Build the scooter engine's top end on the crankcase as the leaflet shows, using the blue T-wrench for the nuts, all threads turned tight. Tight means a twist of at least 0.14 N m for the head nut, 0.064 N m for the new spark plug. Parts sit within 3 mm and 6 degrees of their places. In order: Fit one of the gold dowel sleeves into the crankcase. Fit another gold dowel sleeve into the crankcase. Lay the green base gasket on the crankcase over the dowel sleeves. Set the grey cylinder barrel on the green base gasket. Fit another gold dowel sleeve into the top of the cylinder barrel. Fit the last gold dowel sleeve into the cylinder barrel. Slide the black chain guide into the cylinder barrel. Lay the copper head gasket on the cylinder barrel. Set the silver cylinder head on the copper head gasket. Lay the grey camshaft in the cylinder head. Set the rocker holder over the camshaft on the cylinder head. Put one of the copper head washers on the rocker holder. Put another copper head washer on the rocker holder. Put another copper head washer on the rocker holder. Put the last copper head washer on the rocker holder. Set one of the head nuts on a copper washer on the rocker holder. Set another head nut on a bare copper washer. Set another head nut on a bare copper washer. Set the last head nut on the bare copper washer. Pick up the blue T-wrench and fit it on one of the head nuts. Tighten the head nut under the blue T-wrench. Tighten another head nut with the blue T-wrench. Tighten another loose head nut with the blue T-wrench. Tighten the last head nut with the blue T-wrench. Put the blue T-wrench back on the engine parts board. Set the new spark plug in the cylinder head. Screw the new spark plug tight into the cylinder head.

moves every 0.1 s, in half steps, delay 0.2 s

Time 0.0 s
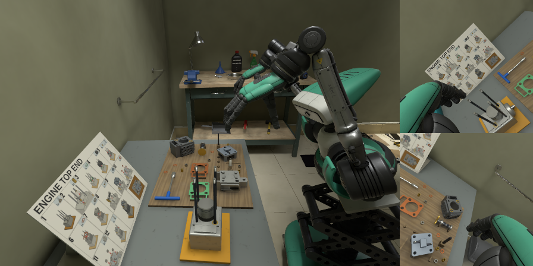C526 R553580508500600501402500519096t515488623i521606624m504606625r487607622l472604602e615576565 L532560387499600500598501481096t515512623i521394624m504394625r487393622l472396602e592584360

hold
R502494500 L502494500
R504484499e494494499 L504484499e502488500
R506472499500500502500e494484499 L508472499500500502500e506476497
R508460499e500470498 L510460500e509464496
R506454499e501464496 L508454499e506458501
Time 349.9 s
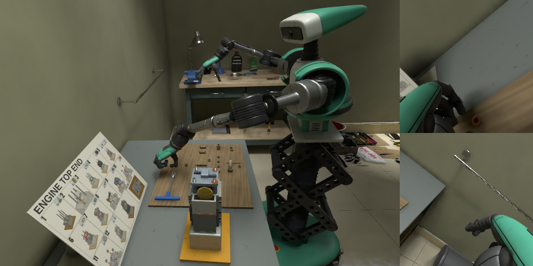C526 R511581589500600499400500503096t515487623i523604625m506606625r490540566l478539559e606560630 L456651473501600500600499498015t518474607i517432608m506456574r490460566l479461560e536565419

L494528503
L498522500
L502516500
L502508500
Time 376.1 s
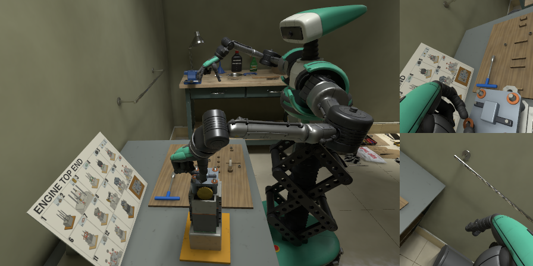C526 R511581589500600499400500503096t515487623i523604625m506606625r490540566l478539559e606560630 L492598382499600501563501423006t519468607i519440607m507455562r490457556l478458551e585562379

L500504500
L500508500
L500510500
L502512500
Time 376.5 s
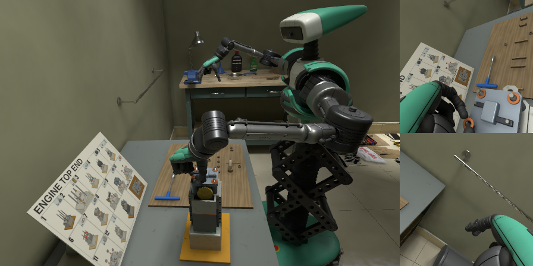C526 R511581589500600499400500503096t515487623i523604625m506606625r490540566l478539559e606560630 L492598382499600501564501423006t519468607i519440607m507455562r490457556l478458551e585562379

hold
L500510500t499496498i500505498l500500499
Lt500499500i500502500l500499500
Lt500501501i500499500l500500501
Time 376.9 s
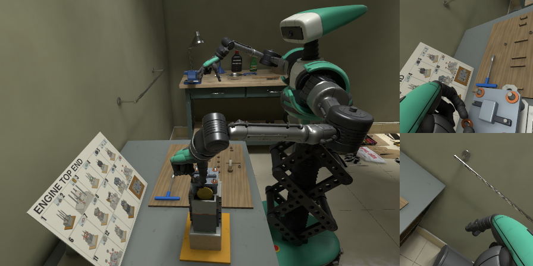C526 R511581589500600499400500503096t515487623i523604625m506606625r490540566l478539559e606560630 L492599382498600501564502423005t519467606i519440607m507455562r490457556l478458551e586562379

Lt500502501i500498500l501500501
Lt500503501i500498500
Lt500504500i500497500
Lt499506501i499494500m500501504r500501502l500500501
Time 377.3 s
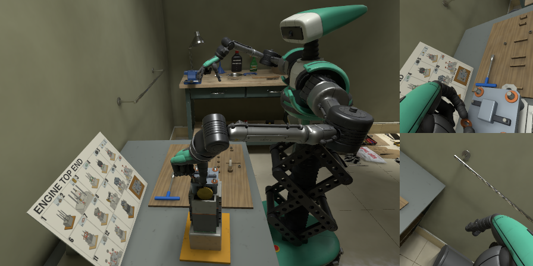C526 R511581589500600499400500503096t515487623i523604625m506606625r490540566l478539559e606560630 L492600382499600501564501423007t519469606i519439607m507455562r490457556l477458552e586562379

Lt499504500m500501506r500502506l501502504
Lt499502500m500500506r500501504
Lt499500499m499500506r501503504l501503504
Li499499501m499501505r500502504l501501503
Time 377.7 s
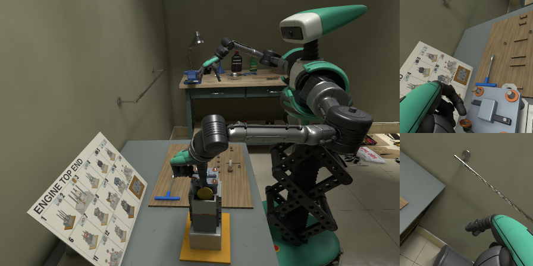C526 R511581589500600499400500503096t515487623i523604625m506606625r490540566l478539559e606560630 L492600382499600501563501423015t519474607i518434607m507456566r490458558l478459553e585562379

Lm500501504
Lr500500502l500500502
Lr500500502
Lm500500501r500499501l500500501
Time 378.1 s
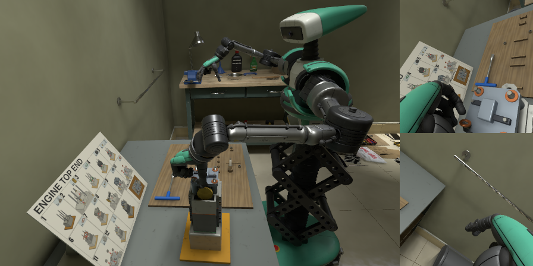C526 R511581589500600499400500503096t515487623i523604625m506606625r490540566l478539559e606560630 L492600382499600501563501423015t518474606i517432608m506457574r490461565l478461559e586562379

L500500500498500500500r500499501
L502500500496496503500r500499501
L502498500493490505500
L502496502489484508500
L502496502488478510500
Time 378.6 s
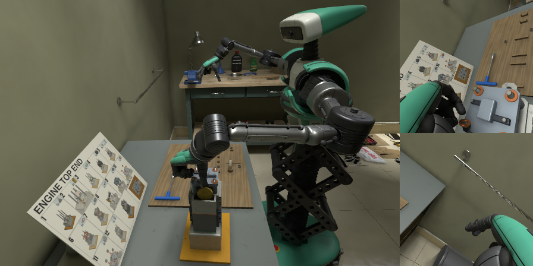C526 R511581589500600499400500503096t515487623i523604625m506606625r490540566l478539559e606560630 L492600382497600498566500425015t518474606i517432608m506457574r490460566l479461559e588563379

L502498502486476511500
L502496502486478511500
L502496502486478511500
L502496500486478511500
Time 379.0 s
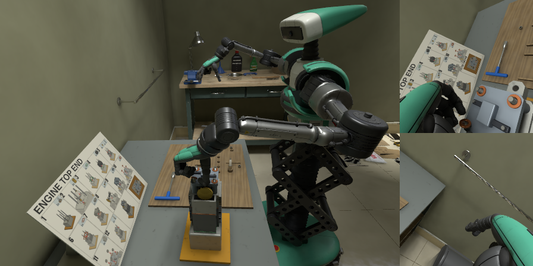C526 R511581589500600499400500503096t515487623i523604625m506606625r490540566l478539559e606560630 L492599382490599486578499437015t518474606i517432608m506457574r490460566l479461559e595566378

L502500500486478511500
L500500502483476509500e518510501
L500498502483476509500
L500498500483478509500
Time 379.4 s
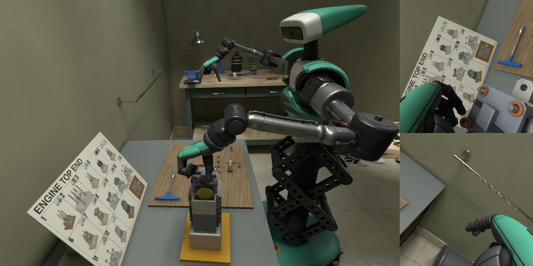C526 R511581589500600499400500503096t515487623i523604625m506606625r490540566l478539559e606560630 L492599382487595473587499452015t518474606i517432608m506457574r490460566l479461559e601568378

L502502502483478507500
L500502502483478505500
L500500500485482505500
L500498500489488504500
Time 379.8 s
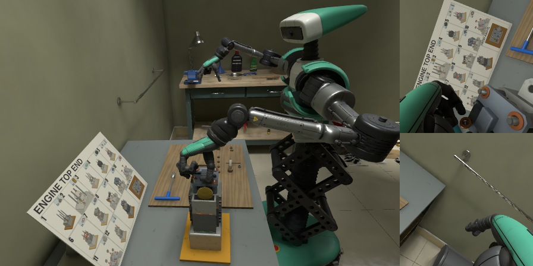C526 R511581589500600499400500503096t515487623i523604625m506606625r490540566l478539559e606560630 L492599381487591460594499467015t518474606i517432608m506457574r490460566l479461559e603568378

hold
L500500500498498500500
hold
hold
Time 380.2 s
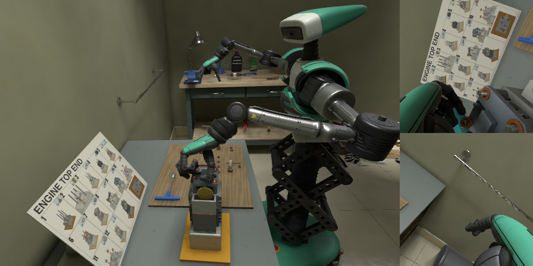C526 R511581589500600499400500503096t515487623i523604625m506606625r490540566l478539559e606560630 L492599381487588454596500473015t518474606i517432608m506457574r490460566l479461559e602568378

L500504500
L500506500
hold
hold
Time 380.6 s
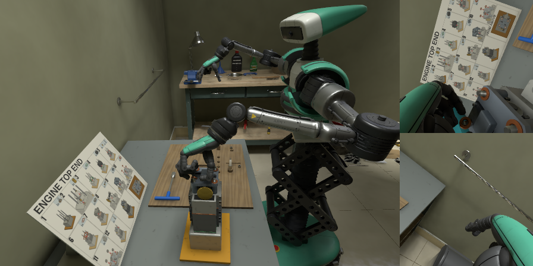C526 R511581589500600499400500503096t515487623i523604625m506606625r490540566l478539559e606560630 L492599381488588454596499473015t518474606i517432608m506457574r490460566l479461559e602567378

Lt500497500i501503499
Lt500495500i501505499
Li501505500
Li500504500
Lt500498500i500505500
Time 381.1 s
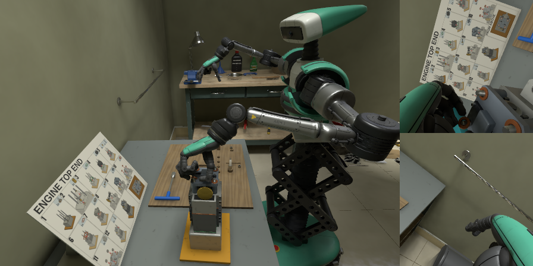C526 R511581589500600499400500503096t515487623i523604625m506606625r490540566l478539559e606560630 L492599381488588454596499473010t518471606i518436607m506457574r490460566l479461559e602568378

Lt500498500i500505500
Lt500497500i500500499
Lt500500499i500501499
Lt500498498i500504498m500500497r500500497l501499498
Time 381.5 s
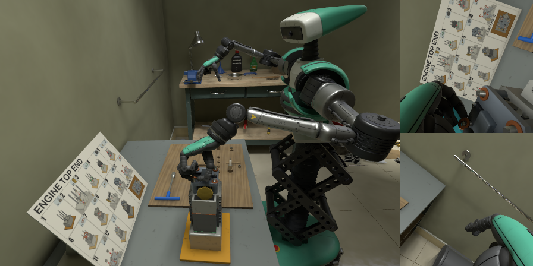C526 R511581589500600499400500503096t515487623i523604625m506606625r490540566l478539559e606560630 L492599381488588454596500473006t518469606i518439608m507457574r490460566l478461559e602567378

Li501505498
Lt501497499i501505498m500500497r500500497l501499497
Lt501497499m500500497r500500497
Lt500497499i500504499m500500497r500500497l500500498
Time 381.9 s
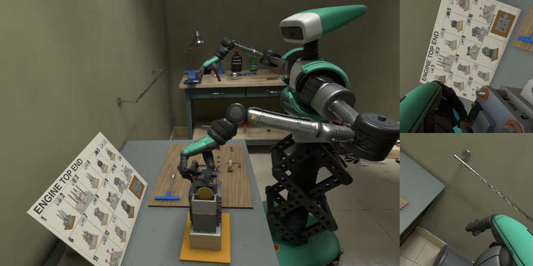C526 R511581589500600499400500503096t515487623i523604625m506606625r490540566l478539559e606560630 L492599381488588454596499473004t518468605i518440607m507457571r490460564l479460557e602568378

Lt500496499m500500497r500500497l500500498
Li501505498m500500497r500500497l500499498
Lm500500497l501499498
Lm500500497r500499498l500499498
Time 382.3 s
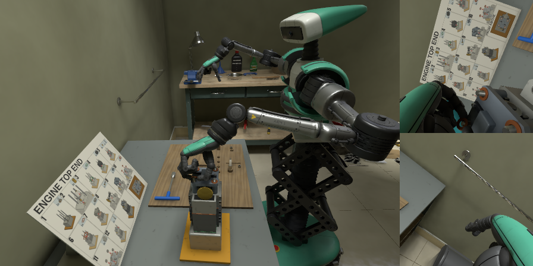C526 R511581589500600499400500503096t515487623i523604625m506606625r490540566l478539559e606560630 L492599381488588454596499473003t518467606i518440608m507457568r491460560l478460555e602568378

hold
Lm500499498r499499498l500499498
hold
hold
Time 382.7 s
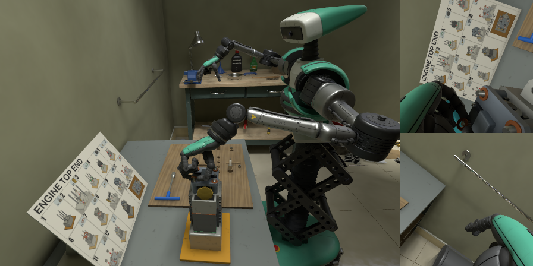C526 R511581589500600499400500503096t515487623i523604625m506606625r490540566l478539559e606560630 L492599381488588454596499473003t518467606i519441608m507457564r491459558l478459552e602568378

L500500498506500499500m500499499r500498499
L500500498514500497500
L500500500517500495500
L500500500517500495500
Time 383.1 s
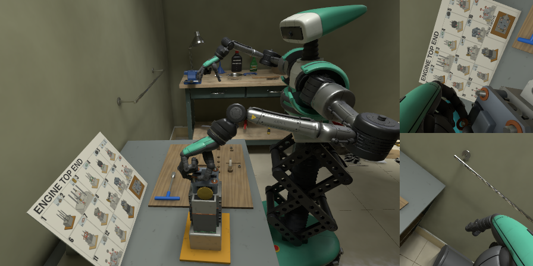C526 R511581589500600499400500503096t515487623i523604625m506606625r490540566l478539559e606560630 L492600381488590458596500473004t518467606i519441608m507455563r490457556l477458551e602567378

L500500500517500495500
L500500498520498496500
L500500498520498496500
L500500500519500494500
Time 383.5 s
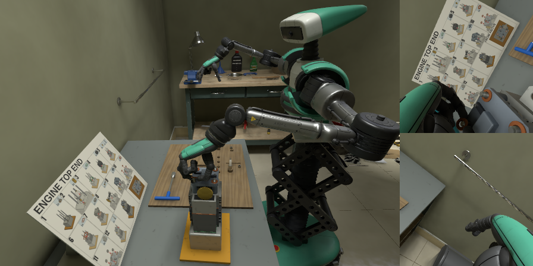C526 R511581589500600499400500503096t515487623i523604625m506606625r490540566l478539559e606560630 L492600382492595471596500473004t518467606i519441607m507455562r490457556l477458551e601567378

L500500500519500494500
L500502500519500494500
L500502498518500497500
L500500500518500497500e492506501
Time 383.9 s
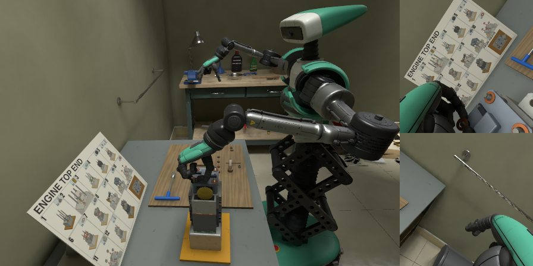C526 R511581589500600499400500503096t515487623i523604625m506606625r490540566l478539559e606560630 L492600382496599483596500473004t518467606i519441607m507455562r490457556l478458551e600567378

L500500500519500494500
L502500500519500494500i500502500m500500501
L502502498519500494500t500501501i500500501m500501503r500501502l501501501
L502500498517500495500m500501504r500501503l501501502
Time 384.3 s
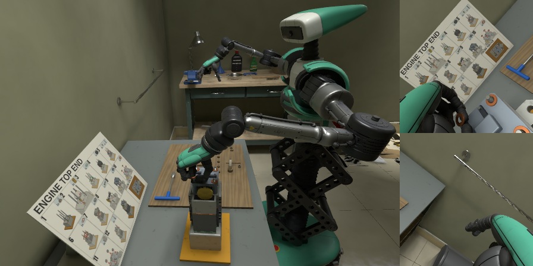C526 R511581589500600499400500503096t515487623i523604625m506606625r490540566l478539559e606560630 L492601383500600499596500473000t518464605i519445606m507455563r490457556l477458551e598567378

L500500498517498495500t499500500i500502500l501501503
L500500500520498496500t500499500m500500502r499501502l501501502
L500500500518500497500t500498499
L502500500514500497500t500497499i500503499m499500500l501500500
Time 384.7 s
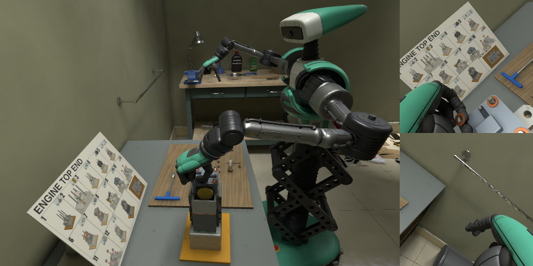C526 R511581589500600499400500503096t515487623i523604625m506606625r490540566l478539559e606560630 L492601383503599513596500474000t518464605i519445607m507456567r490458559l478459554e596567378

L502500500508500499500t500499500i500501500
Li500501500
Lt500499500i500502499m500500501
hold
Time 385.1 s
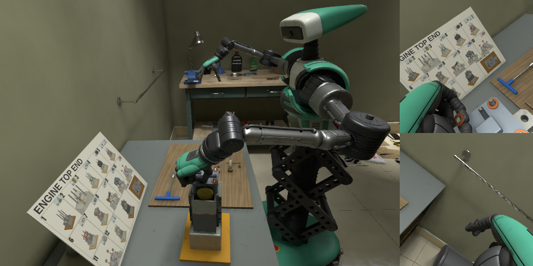C526 R511581589500600499400500503096t515487623i523604625m506606625r490540566l478539559e606560630 L492601383504598520596501474000t518462605i519446608m506456566r490459560l478459554e595566378

Ll501500501
Lm500500501r500500501
hold
hold
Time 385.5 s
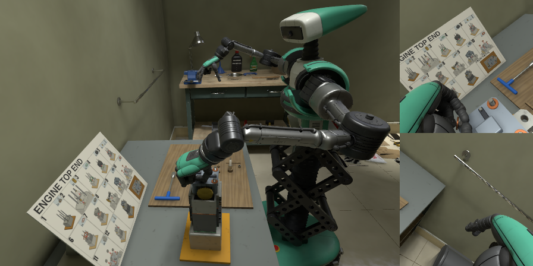C526 R511581589500600499400500503096t515487623i523604625m506606625r490540566l478539559e606560630 L492601383504598520596501474000t518462605i519447607m507456567r490459560l478460555e595566378

hold
L502500498
hold
hold
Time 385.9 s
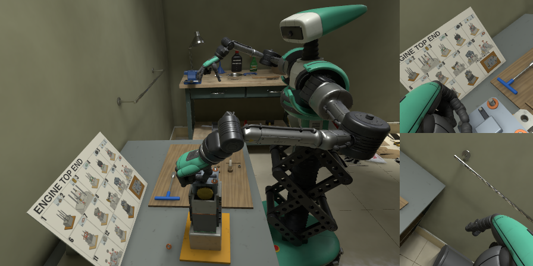C526 R511581589500600499400500503096t515487623i523604625m506606625r490540566l478539559e606560630 L492601383504598520596501474000t518462605i519447607m507456568r490459561l478459555e595566378

Lt500499500i500502499r500499499
Lt500498500m500500499l501500499
Li501503499r500499498l500500498
Lt500498499i501504498m500499498r500499498
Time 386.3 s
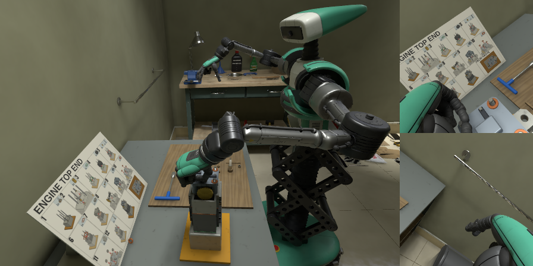C526 R511581589500600499400500503096t515487623i523604625m506606625r490540566l478539559e606560630 L493601383504598519596501474000t518461605i519447607m507456567r490459560l478459555e595567378

Lt500497499m500499498r500499498l500499498
L500496500m500500497r500499498
L500486500t500497499i500504498m500500498r499499498l501499498
L500472500m500500498
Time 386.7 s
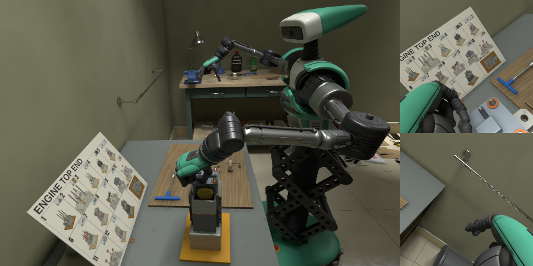C526 R511581589500600499400500503096t515487623i523604625m506606625r490540566l478539559e606560630 L493601383505598519596501474000t518461605i520447607m507455565r490457558l478459552e595567378

L500460500t500496498
L500456500i501503499r500500499
L498458498
L498470500
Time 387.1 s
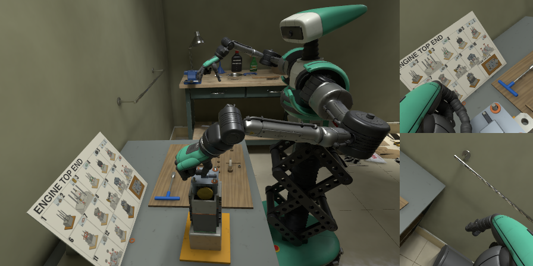C526 R511581589500600499400500503096t515487623i523604625m506606625r490540566l478539559e606560630 L493595383504598519596501474000t518460605i519449606m507455563r489457556l478458551e595566378

L500486500i500503498
Lt501496498i500504498
hold
L500500500t500498500i500501500
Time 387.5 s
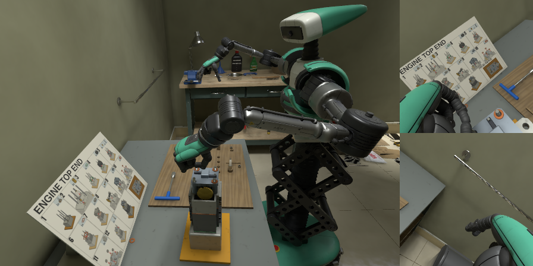C526 R511581589500600499400500503096t515487623i523604625m506606625r490540566l478539559e606560630 L493590383504598520596501474000t517460606i519449607m507455563r490457556l478458551e593565378

Lm500500502r500501502l500501502
L498496502498500500500t500499499m500500503r500501503
L493490505494504503500m499501504r500501503l501501503
L484480511491508504500r500501502
L474468521487512507500t501498499m500500502
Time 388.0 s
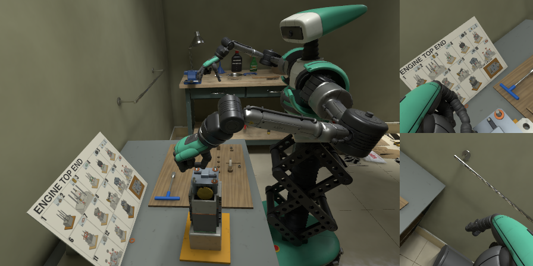C526 R511581589500600499400500503096t515487623i523604625m506606625r490540566l478539559e606560630 L492589383504598519596501473000t517461606i519449608m507456565r490458558l478459553e593565378

L464460533481516510500
L454458547480522510500
L446458561478526512500
L443462576480530514500i500502499
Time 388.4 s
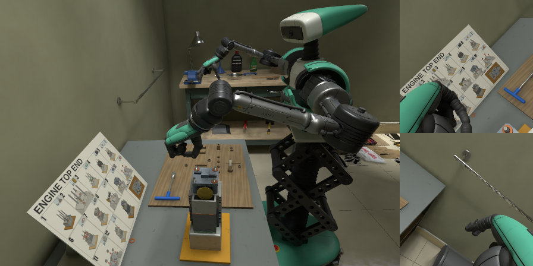C526 R511581589500600499400500503096t515487623i523604625m506606625r490540566l478539559e606560630 L484581390499600505592503461000t518461606i519449608m507456568r490459560l479460554e585561379

L442470592483534516500r500500501e443480519
L444478602487534517500
L447490608491534516500
L453498607497532515500
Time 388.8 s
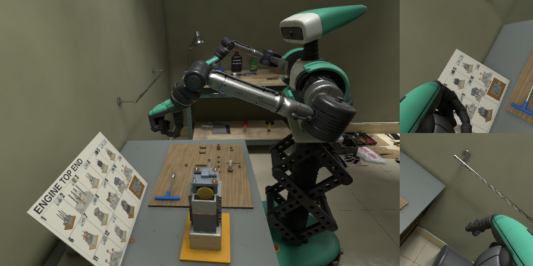C526 R511582589500600499400500503096t515487623i523604625m506606625r490540566l478539559e606560630 L471575408488599493579505439000t518461606i519449608m507456568r490459560l479460554e573556384

L462508601502530512500
L470516589506526511500
Re500500498 L476522576508522511500e442616539
L483524562512518510500e443644545
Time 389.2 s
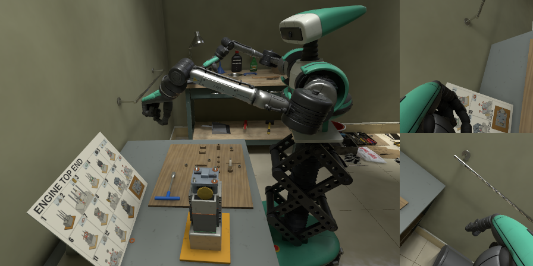C526 R511581589500600499400500503096t515487623i523604625m506606625r490540566l478539559e606560630 L463575428479598496565510424000t518461606i519449608m507456568r490459561l479460555e565554388

L485536548516514507500e454644545
L486548533520510506500e469636542
L488554514521504502500e484612534
L493538503515502501500e496570521
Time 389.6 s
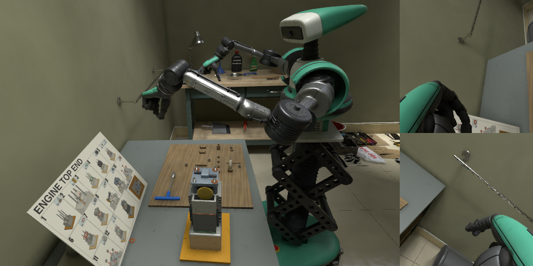C526 R511581589500600499400500503096t515487623i523604625m506606625r490540566l478539559e606559630 L459577442473596502553516417000t518461606i519449608m507456568r490459561l479460555e556563393

hold
L500496502
hold
hold
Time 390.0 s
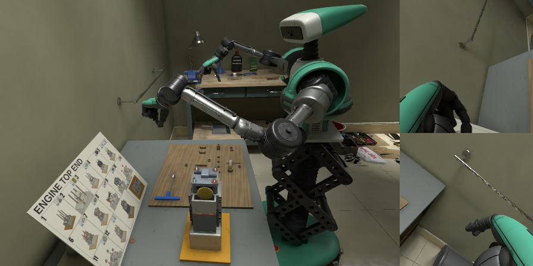C526 R511581589500600499400500503096t515487623i523604625m506606625r490540566l478539559e606559630 L458583443472596510552524418000t518461606i519449608m507456568r490459561l479460555e554578398

hold
hold
Li500501499
Lt509494501i499493505m500500502
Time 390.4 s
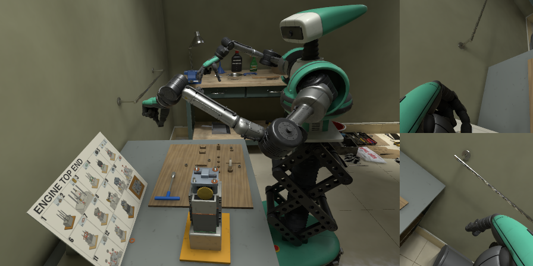C526 R511581589500600499400500503096t515487623i523604625m506606625r490540566l478539559e606560630 L458583444472596510552523418000t518461606i519449608m507456568r490459561l479460555e554578398

Lt530482499i496464513m499497528r500503512l501501504
Lt541467490i502430504m496462556r498486547l499499526
Lt534457478i508425486m496407540r493437556l491472547
Lt512455470i510449477m497402506r493395519l481428532
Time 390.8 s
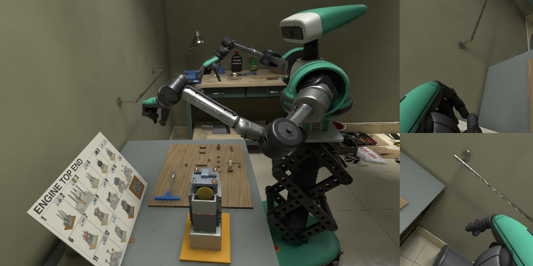C526 R511581589500600499400500503096t515487623i523604625m506606625r490540566l478539559e606560630 L458583444472596510552523418000t548444606i516409621m505451602r490462581l479462564e554578398

Lt497468476m502438481r495414487l481422501
Lt490483487i503493493m502483490l488450482
Lt494497499i498507507m502501501r500492492l499486490
Lt497512509i492535525m500536516r501518513l501502503
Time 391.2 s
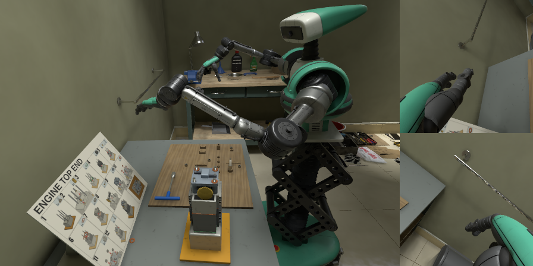C526 R511581589500600499400500503096t515487623i523604625m506606625r490540566l478539559e606560630 L458583444472596510552524418027t560398575i526358599m503354609r483358600l459382590e554578398

Lt492527513i491568529m500583502r504570518l505532516
Lt481539509i495580515m502590467r506596485l513569502
Lt469544496i499552502m503557451r506574450l516571470
Li500523497r503530456l509543459
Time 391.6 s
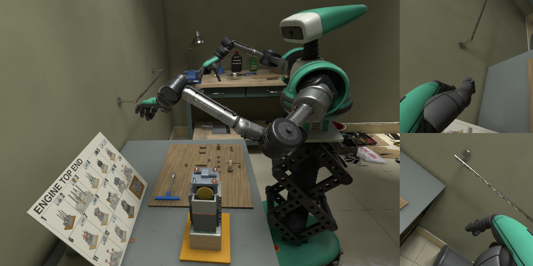C526 R511581589500600499400500503096t515487623i523604625m506606625r490540566l478539559e606560630 L458583444472596510552523418000t547423588i516424629m504439610r487430614l468419604e554578398

Lt487517496i500505499l506510474
Lt493504497i500504499m500500496r500500494l503501492
Lt497502499i500503499r500500496l501500495
Lt498502499i500502499r500500497l501499496e506486491
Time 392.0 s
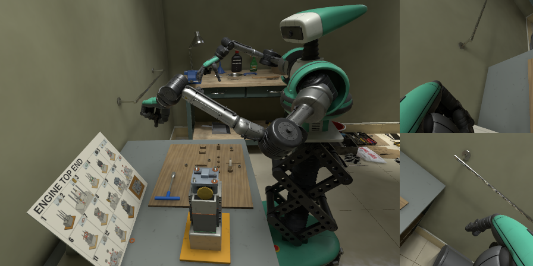C526 R511581589500600499400500503096t515487623i523604625m506606625r490540566l478539559e606560630 L458583444472596510552524418000t523454581i517449626m506457576r490460569l477462564e554578398

Li500502499m500500499e511468482
Li500501500e516458477
L502500498e513462481
Le510466486
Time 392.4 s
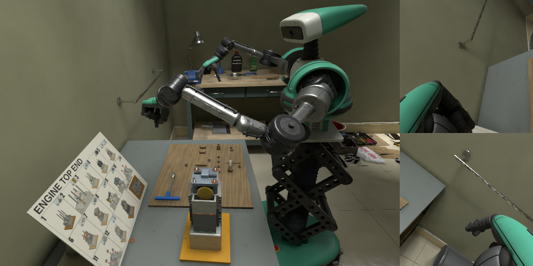C526 R511581589500600499400500503096t515487623i523604625m506606625r490540566l478539559e606559630 L458583444472596510552523418000t522456580i517452625m506456574r490460566l478461560e556572395

L500500500502500500500e510468488
Le512466488
Le510468490
L502498498e509472492
